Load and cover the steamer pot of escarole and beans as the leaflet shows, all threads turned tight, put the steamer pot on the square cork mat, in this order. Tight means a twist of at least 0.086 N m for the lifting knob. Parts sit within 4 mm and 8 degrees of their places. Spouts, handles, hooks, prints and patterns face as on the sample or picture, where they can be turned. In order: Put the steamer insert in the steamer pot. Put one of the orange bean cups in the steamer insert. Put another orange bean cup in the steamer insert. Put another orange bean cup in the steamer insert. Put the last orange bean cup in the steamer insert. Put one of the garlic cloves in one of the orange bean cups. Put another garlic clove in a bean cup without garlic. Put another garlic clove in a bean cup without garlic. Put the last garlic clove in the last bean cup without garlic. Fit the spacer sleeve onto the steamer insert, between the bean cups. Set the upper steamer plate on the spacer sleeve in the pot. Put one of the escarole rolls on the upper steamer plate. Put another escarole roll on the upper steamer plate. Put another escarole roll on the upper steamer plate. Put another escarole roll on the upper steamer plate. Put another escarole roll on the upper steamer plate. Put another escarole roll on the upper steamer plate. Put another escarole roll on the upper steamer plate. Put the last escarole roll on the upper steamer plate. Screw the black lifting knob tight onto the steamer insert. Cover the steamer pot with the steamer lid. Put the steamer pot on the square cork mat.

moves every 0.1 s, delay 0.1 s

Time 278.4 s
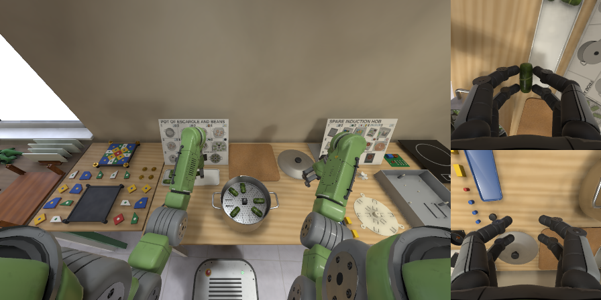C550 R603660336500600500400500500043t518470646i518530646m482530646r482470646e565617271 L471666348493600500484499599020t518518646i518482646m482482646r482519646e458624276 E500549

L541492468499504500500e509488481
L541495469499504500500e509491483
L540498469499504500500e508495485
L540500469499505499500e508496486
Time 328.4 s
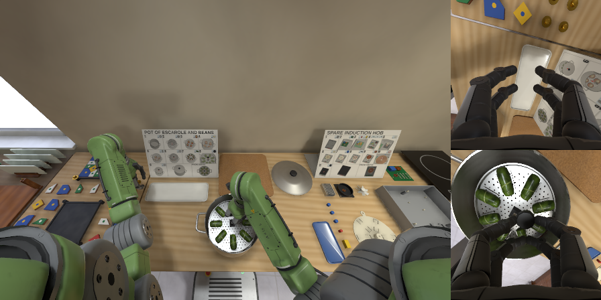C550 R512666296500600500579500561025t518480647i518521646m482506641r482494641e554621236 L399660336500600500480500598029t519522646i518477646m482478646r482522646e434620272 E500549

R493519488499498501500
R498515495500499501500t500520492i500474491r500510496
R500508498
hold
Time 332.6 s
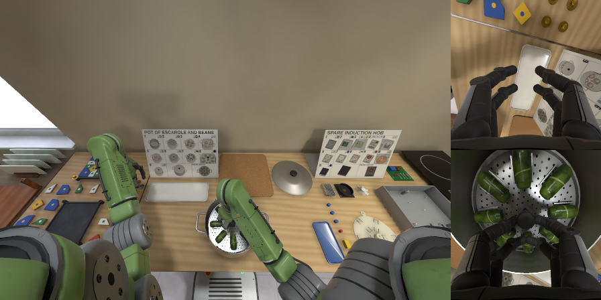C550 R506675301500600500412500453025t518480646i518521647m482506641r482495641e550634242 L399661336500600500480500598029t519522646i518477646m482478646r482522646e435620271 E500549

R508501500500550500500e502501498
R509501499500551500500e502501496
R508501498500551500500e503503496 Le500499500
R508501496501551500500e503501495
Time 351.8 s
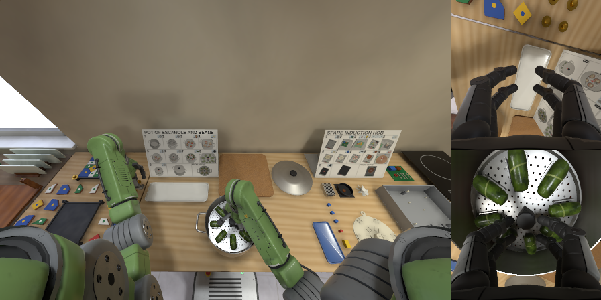C550 R511676301500600499422501562038t518473646i518527646m482527646r482473647e552633239 L399661336500600500480500598029t519522646i518477646m482478646r482522646e435620271 E500549

R493499502500447501500
R493499500500447501500
R493499499501447500500
R493499498501447500500
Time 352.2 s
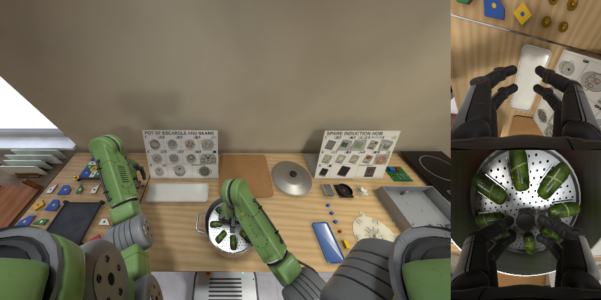C550 R507677302500600500403500477038t518473646i518527646m482527646r482473647e551630241 L399662336500600500480500598029t519522646i518477646m482478646r482522646e435621271 E500549

R494499496500447501500
R494499495500448501500
R495499494500448500500
R496500492500447500500
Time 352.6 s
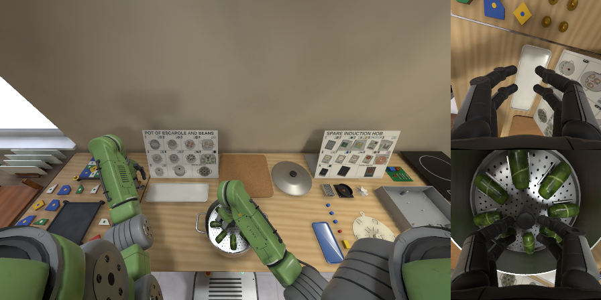C550 R504676300500600500448500414038t518473646i518527646m482527646r482473647e551627240 L399662336500600500480500598029t519522646i518477646m482478646r482522646e435621271 E500549

R498500491500447500500
R499499491500447500500
R501499491500447501500e504498495
R503500491500447501500e505502495
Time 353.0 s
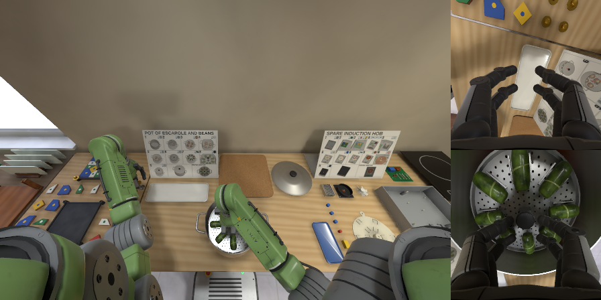C550 R503676297500600500516500401038t518473646i518527646m482527646r482473647e553624239 L399661336500600500480500598029t519522646i518477646m482478646r482522646e435621271 E500549

R504499492500447500500e505503495
R505499492500447500500e505501495
R506500494500447500500e505501494
R508500495500447500500e504503494 Le500499500
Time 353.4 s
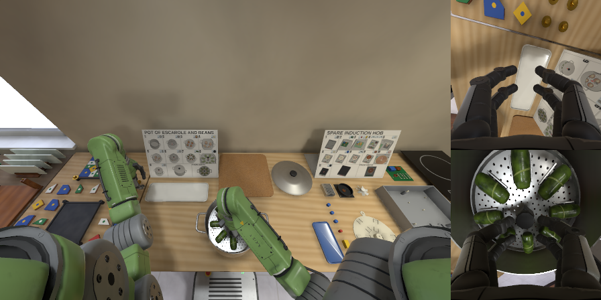C550 R506675293500600500587500451038t518473646i518527646m482527646r482473647e555624236 L399661336500600500480500598029t519522646i518477646m482478646r482522646e435620271 E500549

R509499496500447500500e504503495
R508499497500448500500
R508500499500450500500
R507500501500454500500t500502500i500498500m500498500r500503500
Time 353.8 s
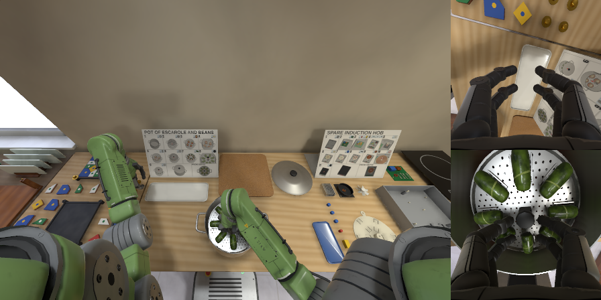C550 R509675293500600500599500517038t518473646i518527646m482527646r482473647e557623234 L399660336500600500480500598029t519522646i518477646m482478646r482522646e435620271 E500549

R506500501500466500500t500504500i500496500m500496500r500505500
R504500500500478500500
R502500499500489500500t500504500i500496500m500496500r500505500
R501500499t500504500i500496500m500496500r500505500
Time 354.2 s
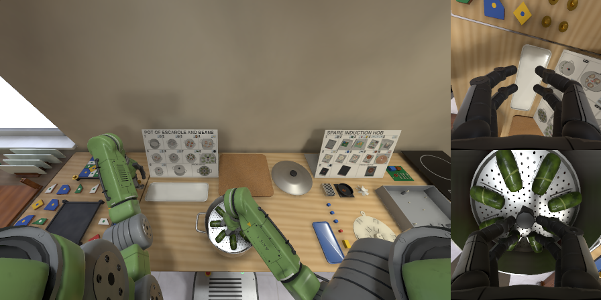C550 R510675294500600500586500552031t518477646i518523646m482523646r482478647e557621233 L399660336500600500480500598029t519522646i518477646m482478646r482522646e435620272 E500549

Rt500499500m500496500
R501501499500501500500t500502499m500497499r500504499
R500501498500507500500t500510497i500487496m500488496r500512495
R498500498500516500500t500517494i500478492m500480492r500521491
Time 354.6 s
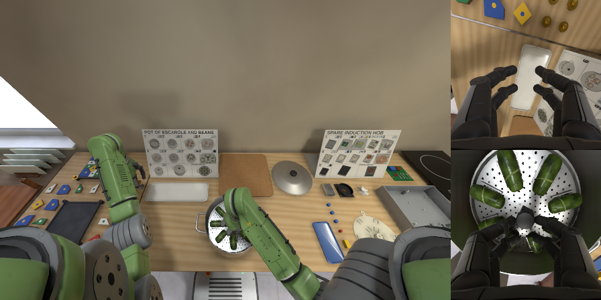C550 R510675293500600500588500548028t518478646i518522646m482518645r482484645e557621233 L399660336500600500480500598029t519522646i518477646m482478646r482522646e435620272 E500549

R496500498500528500500t500519493i500475490m500478491r500522490
R495500498500538500500t500519493i500474489m500484493r500516493
R494499498501544500500t500519493i500474489
R493499499501548500500
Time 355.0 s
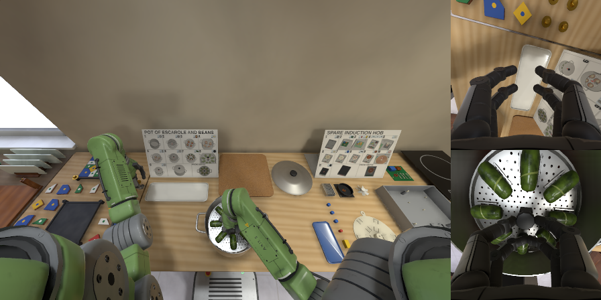C550 R507675293500600500599500489025t518479646i518521646m482507641r482496641e556625235 L399660336500600500480500598029t519522646i518477646m482478646r482522646e435620272 E500549

R494499501500549500500m500489495r500510495
R494499503500549500500t500518494i500476491m500491496r500509496
R495500503500550500500t500517494i500477491m500492497r500508497
R496499504500550500500t500516494i500478492m500493497r500507497
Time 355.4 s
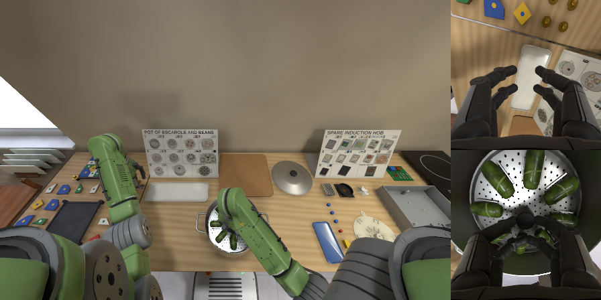C550 R504675294500600500565500424026t518479647i518521646m482507642r482495642e554629237 L399660336500600500480500598029t519522646i518477646m482478646r482522646e435620271 E500549

R497500505500549500500t500515495i500480493m500494498r500505498
R498500506500549500500t500513496i500483494m500496499r500503499
R500499506500549500500t501512496i500484494m500498499r500501499
R501500506500549500500t501511497i500486496m500499500r500501500
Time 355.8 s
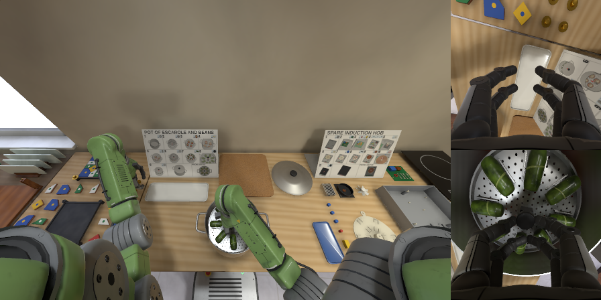C550 R503675297500600500496500400026t518479647i518521646m482508643r482494642e551633240 L399660336500600500480500598029t519522646i518477646m482478646r482522646e435620271 E500549

R503500506500549500500t500510497i500488496m500501500r500499500
R504500506500549500500t500509497i500489497r500498501e497503504
R505500505500549500500t500508497i500490497m500502501r500498501e498499502
R507500504500550500500i500490497m500502501r500497501e499498501
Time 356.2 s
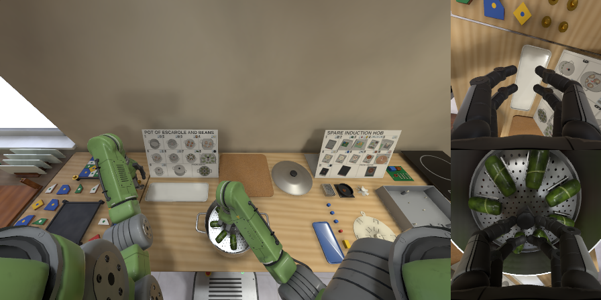C550 R504676300500600500437499423027t518479647i518521646m482509643r482493643e550635242 L399661336500600500480500598029t519522646i518477646m482478646r482522646e435620271 E500549

R507500503500550499500e500501500
R508500502500549499500i500488497m500501500r500500499e500500499
R508500500500549500500t500510497i500486496m500497499r500503499e502500498
R508500499500549500500t500512497i500483495m500495498r500506498e502501497
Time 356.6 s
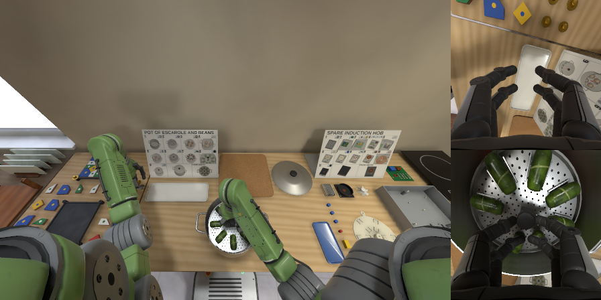C550 R507676302500600500401500486027t518479646i518521647m482510643r482492643e550635242 L399661336500600500480500598029t519522646i518477646m482478646r482522646e435620271 E500549

R509500497500549500500t500513496i500482494m500494497r500506498e503500496
R508499496500549500500t500512496i500483494m500496498r500504499e503499495
R507499495500550500500t500509497i500486495m500500499r500499500e503500495
R507500494500549500500t501507498i499490497m500504502r500496502e504500494
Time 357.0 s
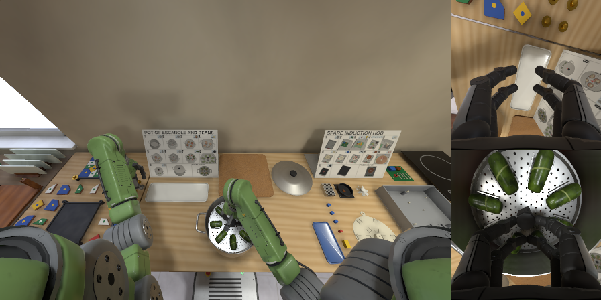C550 R511676301500600499424500565026t518479647i518522647m482508642r482494642e551635239 L399661336500600500480500598029t519522646i518477646m482478646r482522646e435620271 E500549

R506500493500549500500t501505498i499492497m500506502r500494502e504502494 Le500499501
R504499492500549499500t501504499i499493498m500506502r500494502e504502495
R503500492500547499500i499493498
R502500493500542500500t500506498i499489497m500499500r500501500
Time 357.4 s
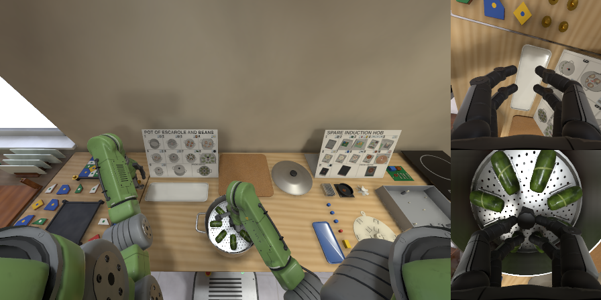C550 R512676298500600500477500597028t519479647i518523647m482514644r482488644e553636237 L399660336500600500480500598029t519522646i518477646m482478646r482522646e435619271 E500549

R501500494500532500500t500510497i499484495m500493498r500507498
R500499496500521500500t500511496i500482494m500491497r500509497
R500499498500511500500r500506497
Rt500508497i500486496m500499500r500500499
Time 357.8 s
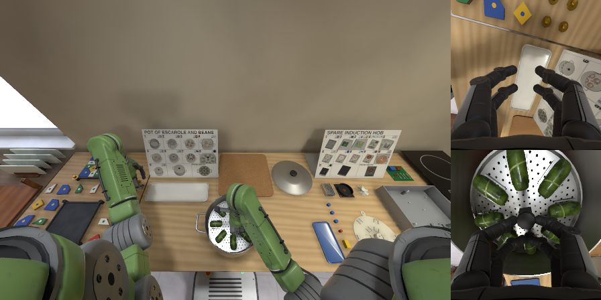C550 R512676297500600500512500599026t519479647i518522647m482508643r482494642e553638237 L399660336500600500480500598029t519522646i518477646m482478646r482522646e435619271 E500549

Rt500506498i500490497m500504501r500496501
Rt500505498i500492498m500506502r500495502
Rt500504498i500494498m500504501
Rt500502500i500498500m500499500r500501500
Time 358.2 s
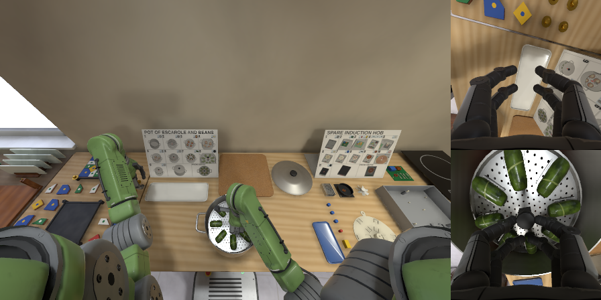C550 R512676297500600500512500599027t519478647i518522647m482512644r482490644e553638237 L399660336500600500480500598029t519522646i518477646m482478646r482522646e435619271 E500549

Rt500500501i500501500m500496499r500503499
Rt500499500i500501500m500498499r500502499
Rt500499499i500502499m500500499r500499499
Rt500498500i500502500m500502500
R501500499t500495500i500505500m500508501r500491501
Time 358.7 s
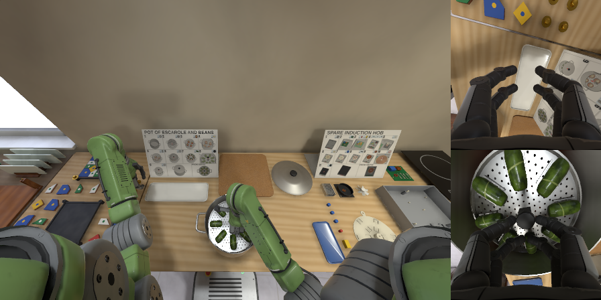C550 R512676297500600500512500599031t519477647i518524647m482510643r482491643e553638237 L399660336500600500480500598029t519522646i518477646m482478646r482522646e435619271 E500549

Rt500495500i500505500m500513503r500486503
Rt500498500i500502500m500514503r500486503
Rr500489502
R501500499500499500500t500501500m500506501
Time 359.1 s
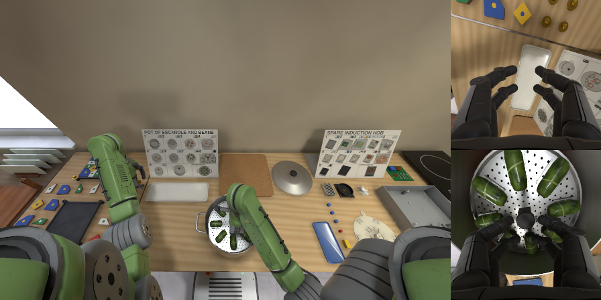C550 R512676297500600500512500599039t519472647i518528647m482522646r482478645e553638237 L399660336500600500480500598029t519522646i518477646m482478646r482522646e435619271 E500549

R501500500500492500500r500496501
R500500501500483500500
R500499503500470500500 Le499503502
R499499505500459500500
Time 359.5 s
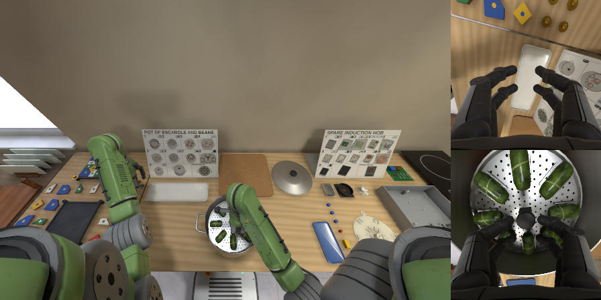C550 R512676298500600499493501600038t519473647i518527647m482526646r482474646e553637238 L399660336500600500480500598029t519522646i518477646m482478646r482522646e435620272 E500549

R498500506500452501500m500501500
R497500506500448501500e498489503 Le500501500
R495499505501446500500
R494499504501446500500
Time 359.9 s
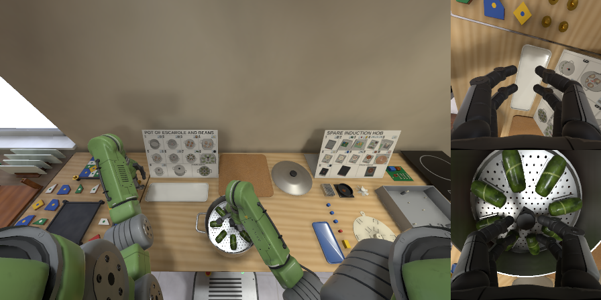C550 R511677301500600499428501569038t519473647i518527647m482526646r482473647e552634239 L399662336500600500480500598029t519522646i518477646m482478646r482522646e435622272 E500549

R494500502500446500500
R493499501500446501500
R492499499500446501500
R493499497500446500500
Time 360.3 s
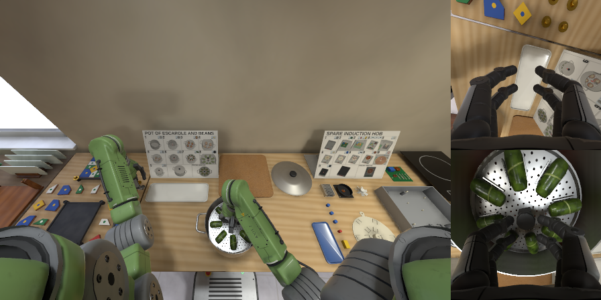C550 R507677302500600499401500485038t519473647i518527647m482527646r482473647e551631241 L399662336500600500480500598029t519522646i518477646m482478646r482522646e435622272 E500549

R493499496500446500500
R494500494500446500500
R496500493500446501500
R496499492500446501500
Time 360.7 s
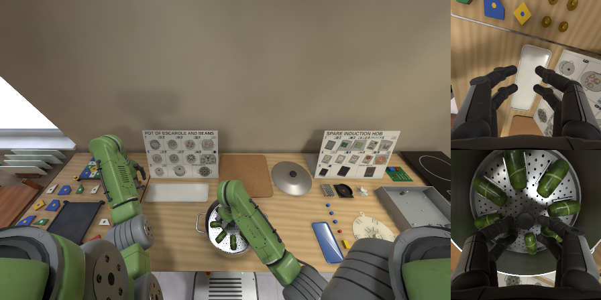C550 R504677300501600499436500423038t519473647i518527647m482527646r482474647e551627240 L399662336500600500480500598029t519522646i518477646m482478646r482522646e435622272 E500549

R498499491501446501500
R500500490500446500500
R502499491500446500500e504498495
R503499491500446500500e505503495
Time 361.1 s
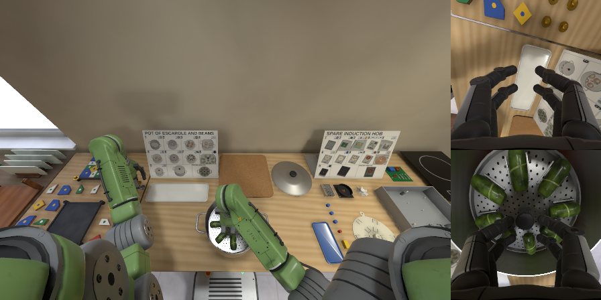C550 R504677296500600500522500402038t519473647i518527647m482527646r482473647e553625238 L399662336500600500480500598029t519522646i518477646m482478646r482522646e435622272 E500549

R504499492500446500500e505503495
R505499493500446500500e505501494
R507500494500446501500e505501494
R508500495500445501500e504502494
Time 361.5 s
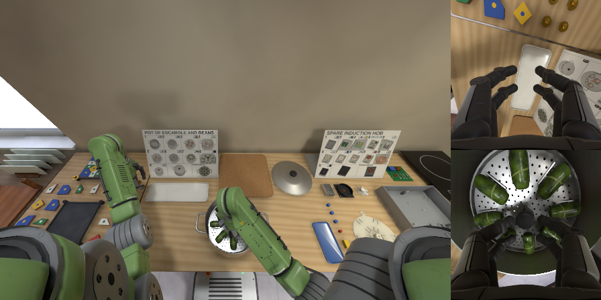C550 R505676294500600500580500441038t519473647i518527647m482527646r482473647e555625236 L399661336500600500480500598029t519522646i518477646m482478646r482522646e434621272 E500549

R509500497500446500500e503504495 Le500499500
R509499499500447500500e502502496
R508499500500449500500e501502497 Le500498500
R507500500500453500500t500504500i500497500m500498500r500503500e501501498
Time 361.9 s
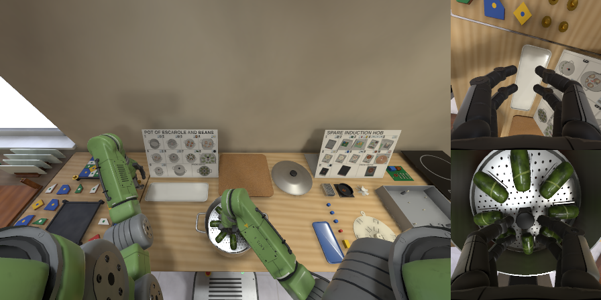C550 R509675293500600500597500526038t519473647i518527647m482527646r482473647e556625234 L399660336500600500480500598029t519522646i518477646m482478646r482522646e434620272 E500549

R506500501500464500500t500506500i500495500m500496500r500505500e500499498
R504499501500477500500t500506500i500495500e500498499
R502500500500489500500t500505499i500495500m500496500r500505500
R501501499500496500500t500501499i500495500m500496500r500504500
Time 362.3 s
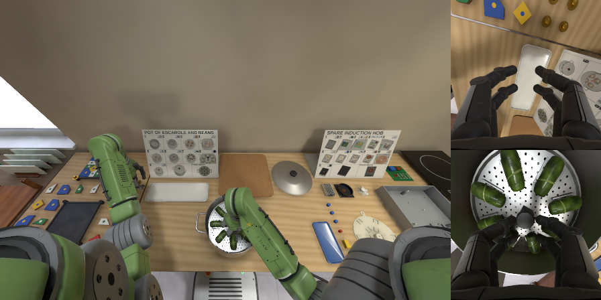C550 R510676294500600499580500560030t519478647i518523647m482523646r482478647e556625233 L399661336500600500480500598029t519522646i518477646m482478646r482522646e435620272 E500549

Ri500499500m500496500
R501501498500501500500t500506499i500493498m500495499r500505499
R500501498500507500500t500514496i500483494m500487495r500514495
R499501497500515500500t500520493i500474489m500478491r500523490
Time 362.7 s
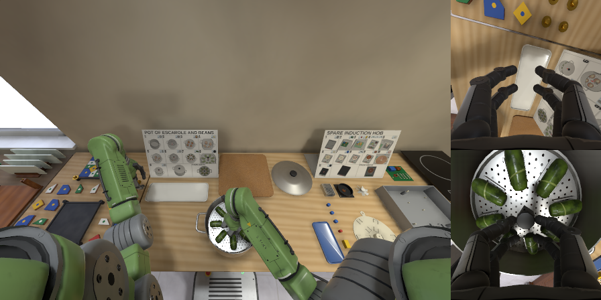C550 R510676294500600499580500560028t519478647i518522647m482519646r482482646e556626233 L399661336500600500480500598029t519522646i518477646m482478646r482522646e435620272 E500549

R497500497500526500500t500520492i500473489m500480491r500521490
R496500497500536500500t500520492m500487495r500513494
R495499498501542500500t500517494i500477492m500495498r500505498
R494499499501546500500t499515495i500481493m500498499r500502499
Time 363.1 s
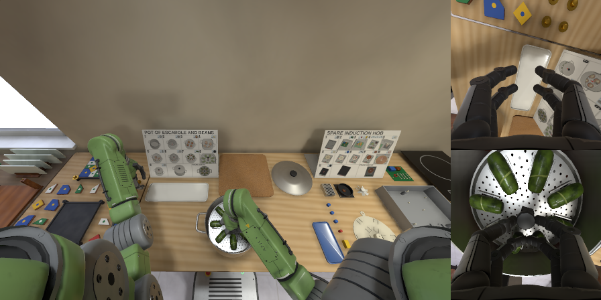C550 R509676293500600500598500520025t519480647i518521646m482507641r482495641e556629234 L399661336500600500480500598029t519522646i518477646m482478646r482522646e435620272 E500549

R494499500500548500500t500513496i500483495m500500501r500500501
R494500501500548500500t500511496i500486495m500502501r500498501
R495500502500547500500t500510497i500488497m500504502r500496502
R495499503500547500500t500509498i500490498m500505502r500495502
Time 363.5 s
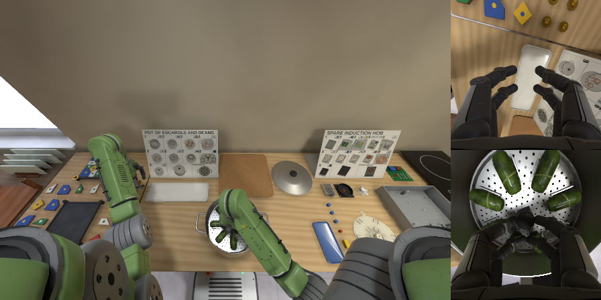C550 R506676294500600500587500451026t519479647i518521647m482508643r482493642e554633237 L399661336500600500480500598029t519522646i518477646m482478646r482522646e435620272 E500549

R496500504500548500500t500508498i500492498m500506502r500494502
R497500505500548500500t500507498i500492498
R499500505500548500500t500506498i500493498m500504501r500496501e494503506
R500500506500547500500i500494498m500504501r500496501e496500505
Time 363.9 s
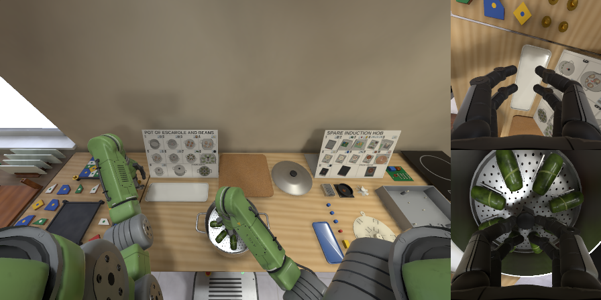C550 R504676296500600500524500403027t518478647i518522647m482514645r482487644e552636240 L399661336500600500480500598029t519522646i518477646m482478646r482522646e435621271 E500549

R501500506500547500500t500507498i500493498m500501501r500499501e496500505
R502500506500548500500t500510497i500489497m500497499r500504499e497500504
R503500505500548500500t500512496i500485495m500492497r500508497e498500503
R505500505500548500500e498500502
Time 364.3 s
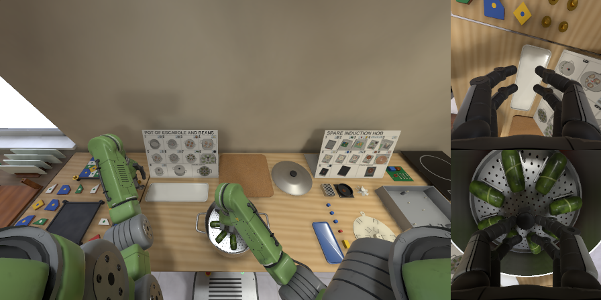C550 R504677299500600500455500411027t518479647i518521647m482513644r482489644e550636242 L399661336500600500480500598029t519522646i518477646m482478646r482522646e435621271 E500549

R506500504500548500500i500487496m500497499r500503499e499500501
R506499503500548500500t500509497i499489497m500502501r500498501e500501500
R507499502501547500500i499490497m500504501r500496501e501500499
R508499501501547500500t500508498i499492498m500505502r500495502e501500498
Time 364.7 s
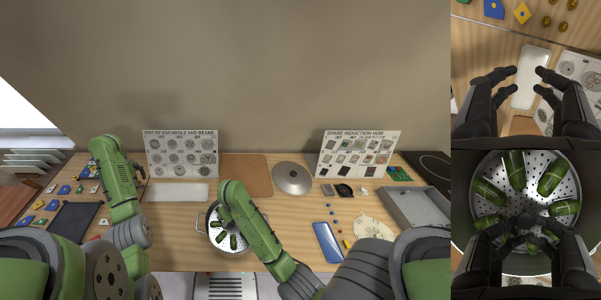C550 R506676301500600500411500455026t518479647i518521647m482511643r482491643e550636242 L399661336500600500480500598029t519522646i518477646m482478646r482522646e435621271 E500549

R508500500500545500500t501507498i499492498e501500498
R507500499500540500500t501508498i499490497m500501501r500499501
R505499498500530500500i499489497
R503500498500519500500t500507498i499490497e501499498
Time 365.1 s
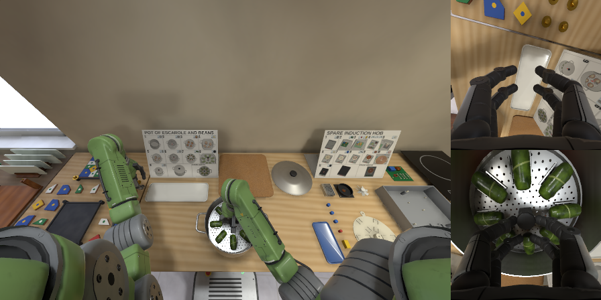C550 R509676302500600500402500521027t519479647i518522647m482514645r482488645e551637241 L399661336500600500480500598029t519522646i518477646m482478646r482522646e435621271 E500549

R502500499500509500500i499491497m500501500r500499500
R501499498500503500500t500506498i499493498m500503500r500497500
Rt500505499i499494499m500504501r500496501
Ri499494499
